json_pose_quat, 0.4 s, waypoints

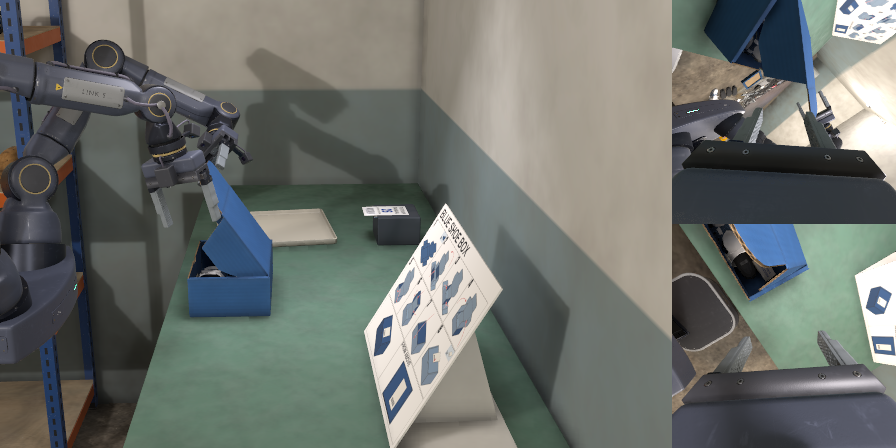R 466 -174 1037, 25 1 -97, 90 -38 23, 95. L 478 176 1032, -8 -92 -38, 62 -34 70, 60. Base. Camera 641 -1709 1517, 6 95 -31, 100 -6 0
{"right": {"position": [0.466, -0.174, 1.037], "rotation": [0.065, 0.824, 0.553, 0.108], "gripper": 0.095}, "left": {"position": [0.478, 0.176, 1.032], "rotation": [0.513, 0.792, 0.254, -0.213], "gripper": 0.060}, "base": [0.000, 0.000, 0.000]}

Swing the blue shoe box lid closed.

{"right": {"position": [0.475, -0.176, 1.065], "rotation": [0.076, 0.710, 0.697, 0.074], "gripper": 0.099}, "left": {"position": [0.490, 0.175, 1.052], "rotation": [0.628, 0.632, 0.318, -0.324]}}
